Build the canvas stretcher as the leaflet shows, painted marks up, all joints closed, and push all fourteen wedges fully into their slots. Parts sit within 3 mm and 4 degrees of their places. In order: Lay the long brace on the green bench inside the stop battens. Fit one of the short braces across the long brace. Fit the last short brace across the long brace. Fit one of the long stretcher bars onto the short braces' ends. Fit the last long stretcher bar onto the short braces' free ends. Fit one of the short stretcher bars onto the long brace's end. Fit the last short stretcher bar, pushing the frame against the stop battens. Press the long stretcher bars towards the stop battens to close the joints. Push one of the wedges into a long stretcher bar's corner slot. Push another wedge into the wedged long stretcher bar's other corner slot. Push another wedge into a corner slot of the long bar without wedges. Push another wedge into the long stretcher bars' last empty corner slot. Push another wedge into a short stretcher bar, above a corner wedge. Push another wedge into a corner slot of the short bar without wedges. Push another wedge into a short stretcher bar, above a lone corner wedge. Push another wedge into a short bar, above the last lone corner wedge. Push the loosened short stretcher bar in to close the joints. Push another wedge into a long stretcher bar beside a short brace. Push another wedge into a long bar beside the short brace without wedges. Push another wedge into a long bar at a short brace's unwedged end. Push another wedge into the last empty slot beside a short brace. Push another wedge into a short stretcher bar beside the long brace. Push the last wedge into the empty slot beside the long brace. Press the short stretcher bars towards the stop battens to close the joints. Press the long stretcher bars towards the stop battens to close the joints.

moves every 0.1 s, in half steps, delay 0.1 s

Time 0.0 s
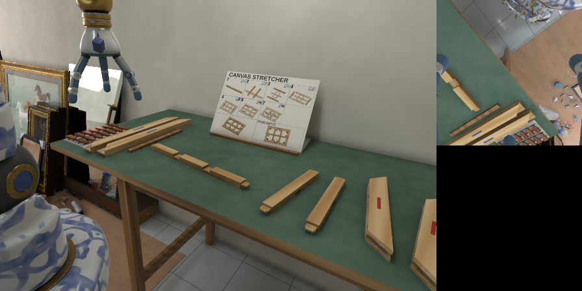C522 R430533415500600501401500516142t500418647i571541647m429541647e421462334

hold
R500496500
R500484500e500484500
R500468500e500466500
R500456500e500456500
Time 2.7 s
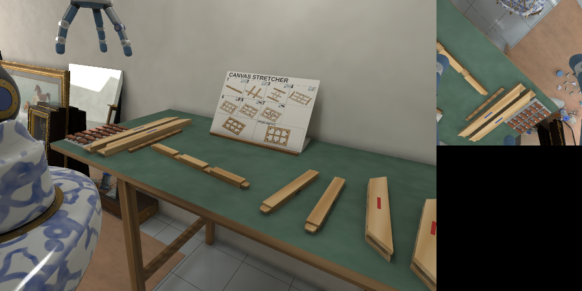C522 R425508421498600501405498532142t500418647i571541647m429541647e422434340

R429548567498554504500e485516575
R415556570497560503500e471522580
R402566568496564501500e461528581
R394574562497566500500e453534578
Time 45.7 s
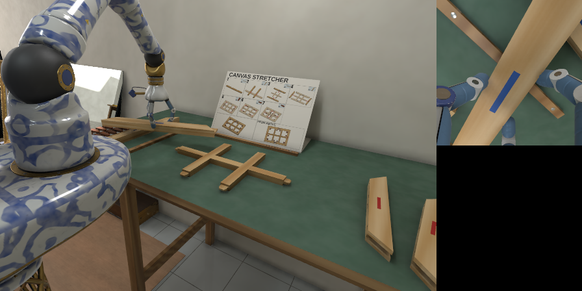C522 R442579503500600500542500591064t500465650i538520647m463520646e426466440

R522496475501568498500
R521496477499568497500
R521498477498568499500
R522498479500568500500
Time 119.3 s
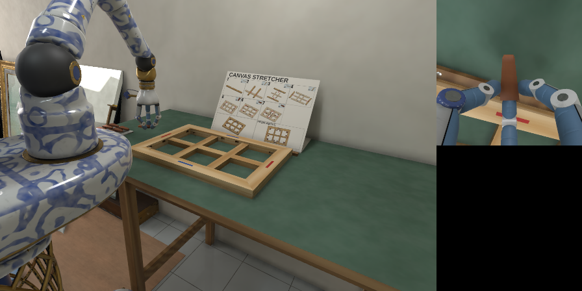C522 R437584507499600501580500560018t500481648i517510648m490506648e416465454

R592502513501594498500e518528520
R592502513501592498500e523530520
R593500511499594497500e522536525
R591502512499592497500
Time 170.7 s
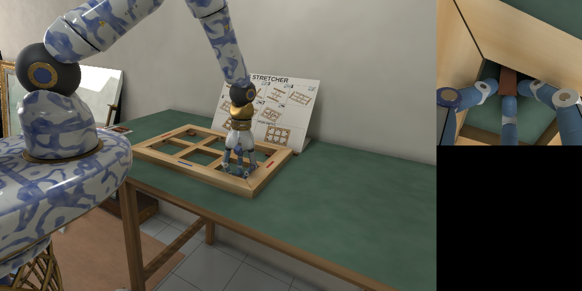C522 R519596431503600500423502564018t500476648i517510647m493504647e477466409

hold
R501494503
R502480501t500500499
R498478515501502503500t500501499i501500500
R492488537500508504500t500502499e493500519
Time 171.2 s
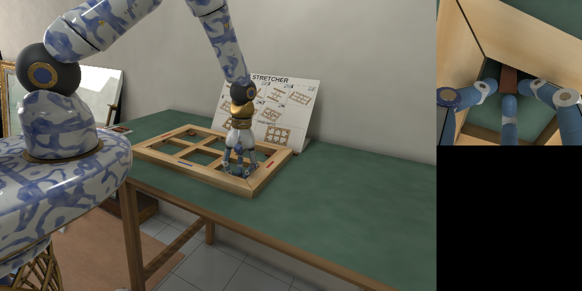C522 R520593431503600500423502564019t500476648i518510647m493504647e476464409

R488496548500512504500e493504531
R484496539501514503500t500502500
R487496522500510500500
R495500509500504500500t500501500
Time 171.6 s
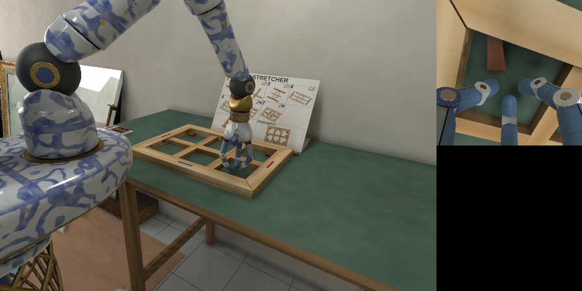C522 R517592439500600500428500570018t500478647i518510647m493504647e475465413

hold
hold
hold
R502508497
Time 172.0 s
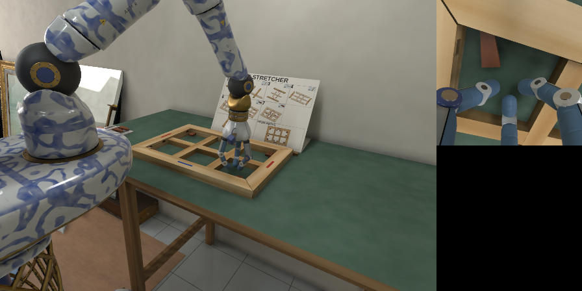C522 R517592440500600500429500571018t500479647i518510647m493504647e475464414

R503516490500502500500
R502520492
R499520497
R499514497
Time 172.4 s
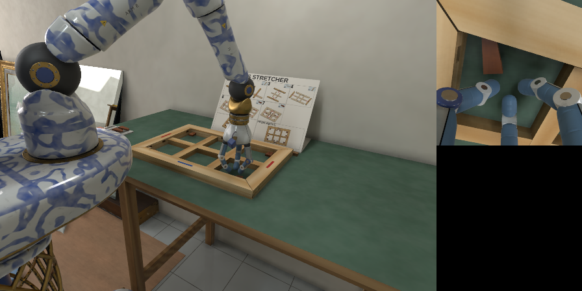C522 R517595438500600500430500571018t500479647i518510647m493504647e476466414

R501506494
R505500491
R509498493
R509500493t500501499
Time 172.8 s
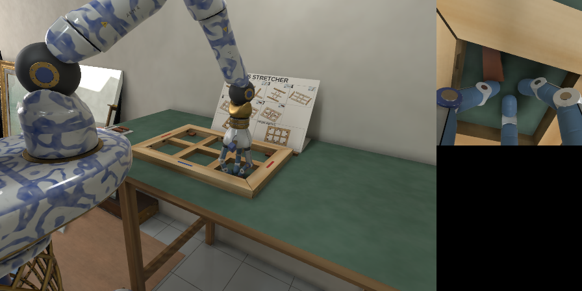C522 R518597436500600500430500572018t500479647i518510647m493504647e477467413

R507500492
R507500492
R503498495t500499501
R499500497
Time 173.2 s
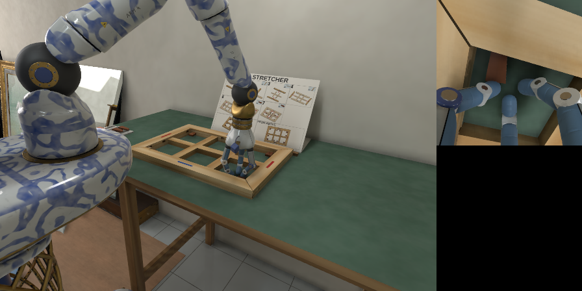C522 R520596434500600500430500572017t500480646i518510647m493504647e478467411

R498500496
R496500495
R496498495
R497498498
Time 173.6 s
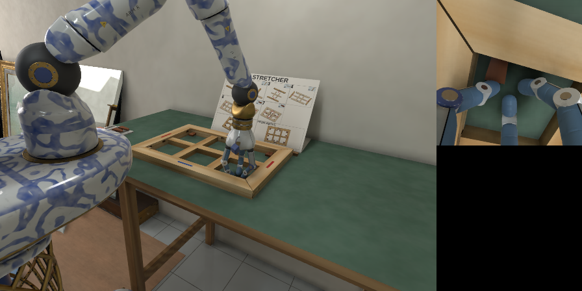C522 R519596433500600500430500571018t500479647i518510647m493504647e478467411

hold
R500498504t500500499
R501492510t500501499
R503480515
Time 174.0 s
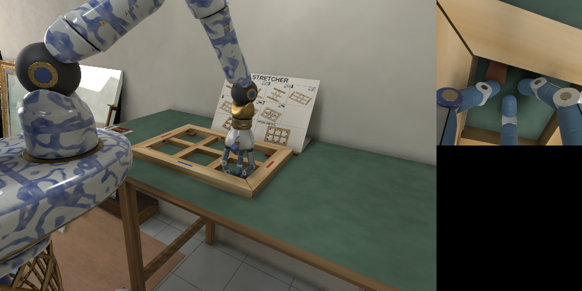C522 R519596433500600500430500571017t500479647i518510647m493504647e477466410

R503472518
R502480513
hold
hold
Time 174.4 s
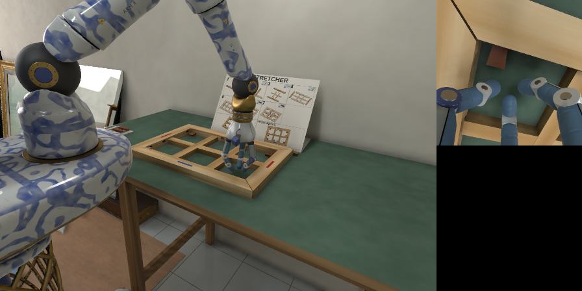C522 R520591435500600500430500572017t500480646i518510647m493504647e476464411

hold
R483474513500502500500
R464450525500506500500t500500501
R433460546498510499500
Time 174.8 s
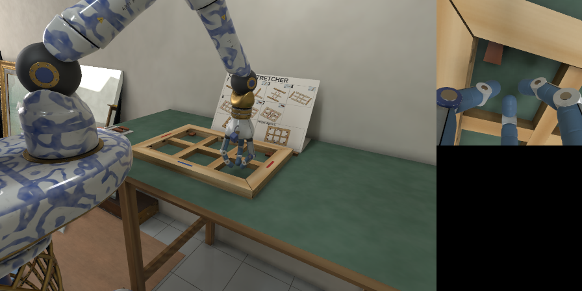C522 R516586437500600500432500573017t500480646i518510647m493504647e471460411

R406486568498516499500
R391500578500518500500
R386500579500518500500
R388500580500518500500
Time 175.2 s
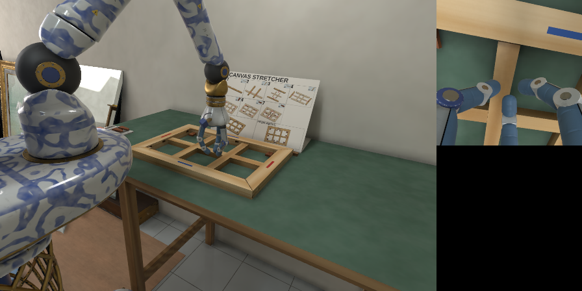C522 R494584452501600500441500581017t500480647i518510647m493504647e459454421

R387500582499520502500
R387500582499520502500
R386502579500518500500e427498552
R386502579500518500500
